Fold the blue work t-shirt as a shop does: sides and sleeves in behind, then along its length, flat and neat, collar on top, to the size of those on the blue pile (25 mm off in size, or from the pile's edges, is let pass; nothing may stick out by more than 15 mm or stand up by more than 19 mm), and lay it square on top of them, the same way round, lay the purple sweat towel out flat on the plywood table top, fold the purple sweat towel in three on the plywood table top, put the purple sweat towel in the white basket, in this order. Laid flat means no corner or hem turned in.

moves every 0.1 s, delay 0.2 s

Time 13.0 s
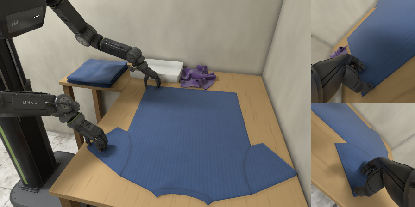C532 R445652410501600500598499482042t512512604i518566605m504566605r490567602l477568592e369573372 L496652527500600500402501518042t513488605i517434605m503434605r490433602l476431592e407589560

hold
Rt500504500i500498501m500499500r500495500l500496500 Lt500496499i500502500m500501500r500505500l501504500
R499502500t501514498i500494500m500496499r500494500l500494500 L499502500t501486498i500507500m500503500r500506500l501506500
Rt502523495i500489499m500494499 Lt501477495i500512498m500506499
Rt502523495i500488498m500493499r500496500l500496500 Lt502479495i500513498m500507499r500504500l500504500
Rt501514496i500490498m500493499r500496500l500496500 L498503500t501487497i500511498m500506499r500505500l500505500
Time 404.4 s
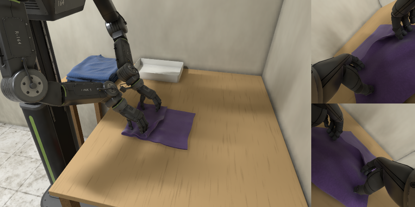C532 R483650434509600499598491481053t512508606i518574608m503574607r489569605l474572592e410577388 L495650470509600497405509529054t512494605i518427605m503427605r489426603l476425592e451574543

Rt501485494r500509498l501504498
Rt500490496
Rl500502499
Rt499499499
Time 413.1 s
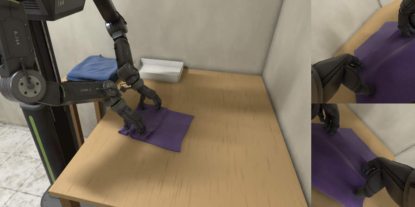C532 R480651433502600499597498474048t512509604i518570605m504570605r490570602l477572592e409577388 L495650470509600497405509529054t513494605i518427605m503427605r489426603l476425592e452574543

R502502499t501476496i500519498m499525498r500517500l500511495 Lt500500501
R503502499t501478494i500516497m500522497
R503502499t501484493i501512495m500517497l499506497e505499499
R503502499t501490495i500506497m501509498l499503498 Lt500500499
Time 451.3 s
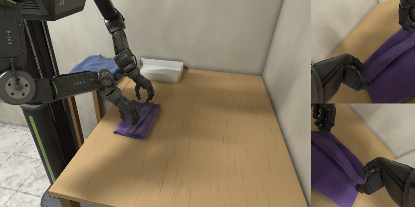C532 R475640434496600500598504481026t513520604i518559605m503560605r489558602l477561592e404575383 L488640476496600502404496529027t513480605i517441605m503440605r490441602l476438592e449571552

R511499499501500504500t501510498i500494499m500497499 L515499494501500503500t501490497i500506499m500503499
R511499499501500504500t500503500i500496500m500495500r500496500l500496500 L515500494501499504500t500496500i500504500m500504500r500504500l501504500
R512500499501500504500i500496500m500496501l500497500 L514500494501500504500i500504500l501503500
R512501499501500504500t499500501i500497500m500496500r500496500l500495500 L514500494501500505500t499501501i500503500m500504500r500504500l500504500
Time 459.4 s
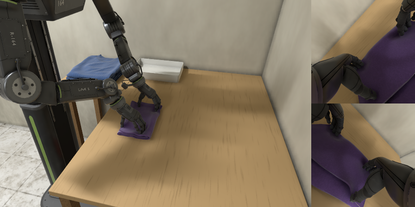C532 R477650435496600501598505481077t512495604i518585605m503586605r489585601l477580590e405577389 L492650472495600502404495529074t513505604i517419605m503418605r490416601l477420590e448575544

R496501500t500497500i500504500m500503501r500501501l499505497 L496501502500500500500r500500501l499495498
R496501501i500503499r500500501l499505497 L496501502t500504500i501494498m500494500r500500501l499494497
R496501501t500498500 L496501501500500500500t500503499m500494499r500500501
R495501501500500500500t500497499i500503498m500503500r500502500l499506497 L496501501t500504499i501495498m500494500r500498500l500496498
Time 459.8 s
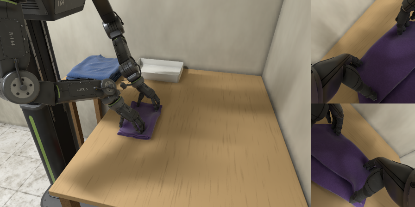C532 R476650435496600501598504481081t512493604i518590604m503589605r489589602l477582589e404577389 L491650473496600501404495529081t513506604i517412605m503412605r490412602l477417588e447575545

L497500501m500495499r500498500
R496501501 L498500501500500500500
Rm500499500r501500500 Li501499499
Lm500499500
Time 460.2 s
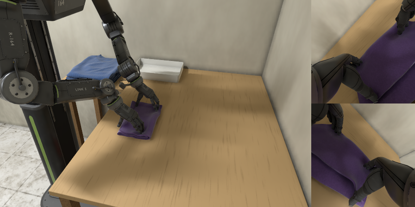C532 R475650435497600501598503481081t512490603i518590604m503593605r489591602l476587586e403577389 L490650473496600501404496529081t513510603i518408603m503407605r490409602l476412586e447575545

Ri500502499m500497500 Li500501500
R499500500m500497501r500499501 Lm500500501r500501500
Rm500497501 Lm500501501
R499499500m500496501 L499499501i500499499r500501500
R499497500r500498500 L499496501m500501500
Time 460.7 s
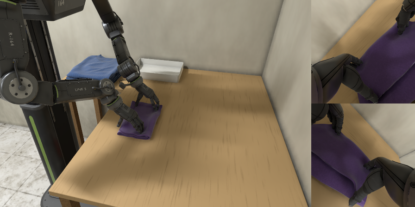C532 R475650435497600501598503481081t512490603i518590604m503592605r490591602l476588586e403577389 L490650473496600501404496529081t513511603i518410604m503408605r490409602l476412586e446575545

R499494500500500501500i500502499m500496501 L499493500m500502500
R499493500m500496501r500499500 L499491500
R499492500500500501500i500501500 L499489500i500498499m500502500
R499492500m500499500r500501500 L498488500i500498499
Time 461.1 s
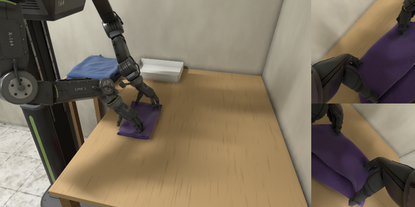C532 R475649435496600501598504481081t512490603i517589604m503589606r490589602l476588586e403577388 L490649473496600501404496529081t513511603i518412605m503409605r490410602l476412586e447575546

R500491500500501502500m500501499 L499488501
R500491501m500502499 L499488502500500499500i500498499e504496507
R502491502500501502500e507498497 L500489505
R503490503500500503500i500499500e509499498 L501490508499501498500
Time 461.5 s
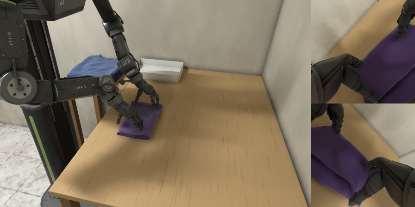C532 R474646435495600501598505481081t512490603i518590604m503588605r490590602l476588586e403577388 L490645473496600501404496529081t513511603i518414605m503410605r490410602l476412586e447574547

R505490504501500504500 L502490511499501498500
R508489506501500504500 L503491514499501498500
R509489508501501504500 L503491516499501498500
R510490509501501504500 L503492518
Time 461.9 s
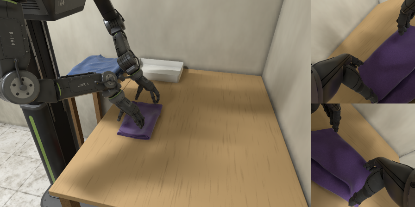C532 R476643436491600502598509481081t512490603i517588604m503589605r490590602l476588586e405577387 L491641476498600501405498530081t513511603i518415605m503410605r490410602l476412586e448572551

R510492509501501504500 L503493518500501498500
R510494509501501503500 L503494516500501499500
R508496510500501503500 L503495515
R508497511500501502500 L502495514
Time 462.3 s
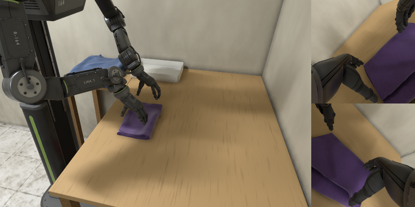C532 R479640439487599503597514479081t512490603i517589604m503589605r490590602l476588586e409577389 L492639482500600500405500531081t513511603i518415605m503410605r490410602l476412586e448569556

R507499511500501503500 L502495515
R507499512501501502500 L502496514500501500500
R507499513501501502500 L502496513
R507499513501502502500 L502497511
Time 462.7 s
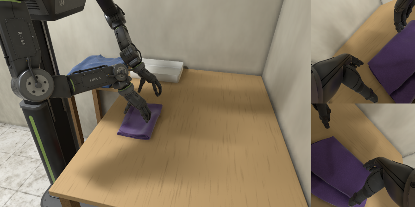C532 R482639442483599503596517478081t512490603i517589604m503589605r490590602l476588586e413578393 L493637487500600500405500531081t513511603i518415605m503410605r490410602l476412586e448567560

R507500514501502503500 L502498510
R507500515 L501498509
R505500513500501502500 L501499507
L500499504
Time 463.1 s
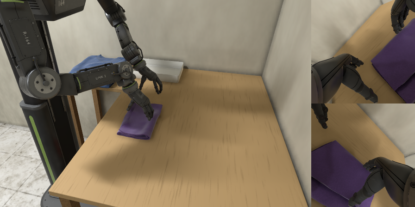C532 R485639447481598505595520477081t512490603i517589604m503589605r490590602l476588586e416579397 L494637490500600500405500532081t513511603i518415605m503410605r490410602l476412586e448564564

hold
hold
hold
hold
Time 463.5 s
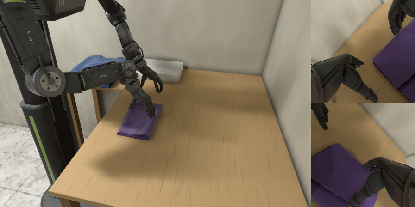C532 R486639450479598505595521476081t512490603i517589604m503589605r490590602l476588586e418579401 L495636492500600500405500532081t513511603i518415605m503410605r490410602l476412586e448563565

hold
R499500499 L499499499
hold
R499500498
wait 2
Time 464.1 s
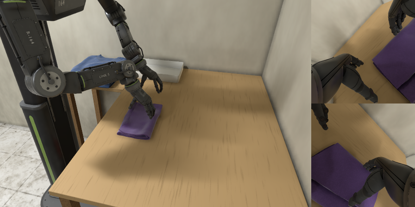C532 R486639450479598505595521476081t512490603i517589604m503589605r490590602l476588586e418579401 L495636492500600500405500532081t513511603i518415605m503410605r490410602l476412586e448563565

hold
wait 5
R501500504500499499500 L499500501
R502500509500498499500 L500499502
R502501511500497498500 L500499504
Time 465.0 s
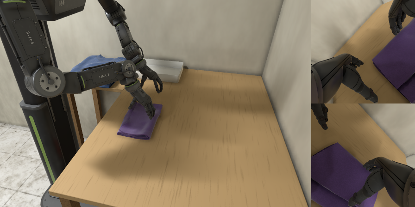C532 R486640449479598505595521476081t512490603i517589604m503589605r490590602l476588586e418579400 L495636492500600500405500532081t513511603i518415605m503410605r490410602l476412586e448563565

R502501512500497498500 L501499506
R502502510500497498500 L501499508
R501503508500497498500 L501499509
R501504506 L501499509
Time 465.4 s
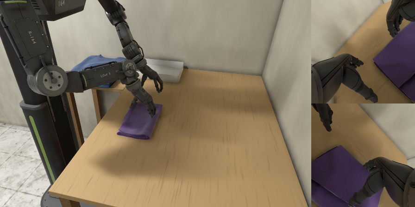C532 R487640453481598504596519479081t512490603i517589604m503589605r490590602l476588586e419579402 L495636493500600500405500532081t513511603i518415605m503410605r490410602l476412586e448563566

R500504505 L501499508
R500506504 L501500508500501499500
R500507503 L501500508
R500509502e504499502 L500500507
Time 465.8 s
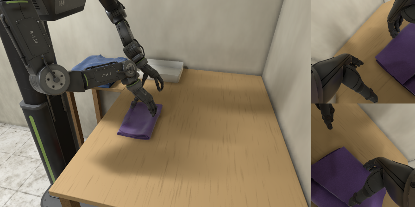C532 R488641455482598503597518481081t512490603i517589604m503589605r490590602l476588586e420579404 L496636496500600500405500532081t513511603i518415605m503410605r490410602l476412586e448561568

R500510501500500499500 L500499505
R500508500
hold
hold
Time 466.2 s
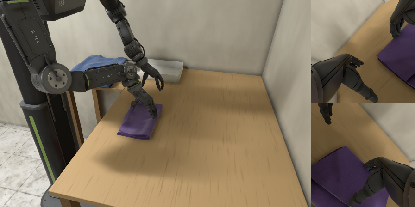C532 R488645456483598503597518481081t512490603i517589604m503589605r490590602l476588586e421579405 L497636499500600500406501533081t513511603i518415605m503410605r490410602l476412586e448560569

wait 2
R499502499
R499503499
R499503499
R499503499m500501501
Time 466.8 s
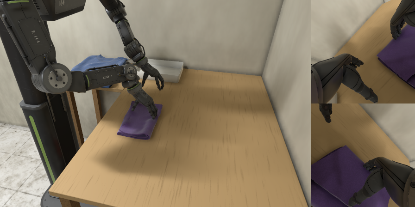C532 R488645456483599503597517481081t512490603i518589604m503589605r490590602l476588586e421579406 L497636499500600500406501533081t513511603i518415605m503410605r490410602l476412586e448560569

hold
R498503499
R499501500m499499500
hold
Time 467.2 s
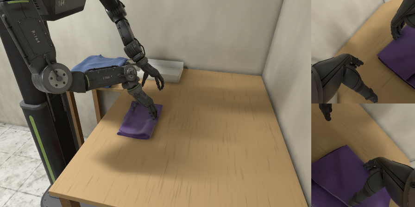C532 R488647456483599503597517481081t512490603i518589604m504591606r490590602l476588586e421579406 L497636499501600500406501533081t513511603i518415605m503410605r490410602l476412586e448560569

R499501500
R498502500m500499500
R498503499
hold
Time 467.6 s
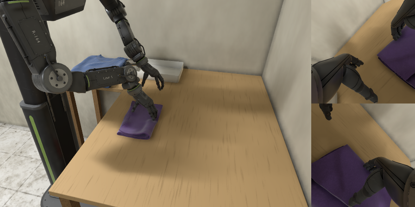C532 R488647456483599503597517481081t512489603i518589604m503590605r490590602l476588586e421579406 L497636499501600500406501533081t513511603i518415605m503410605r490410602l476412586e448560569

hold
Rm500498500
R499501500
hold
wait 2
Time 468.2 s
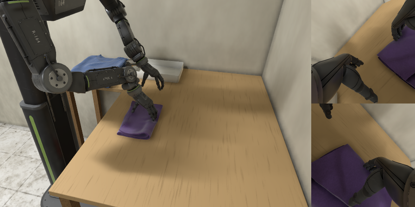C532 R488648456483599503597517481081t512489603i518589604m503590605r490590602l476588586e421579406 L497636499500600500406501533081t513511603i518415605m503410605r490410602l476412586e448560569

R499496499r499500499
R498492499
R498489499
R499488499
R499489499r500500501
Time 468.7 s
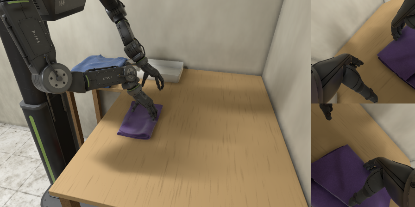C532 R488647456483599503597517481081t512489603i517589604m503589605r489590602l476588586e421579406 L497636499500600500406501533081t513511603i518415605m503410605r490410602l476412586e448560569

R499490499m500501500
R498492497
R498493493
R496494486
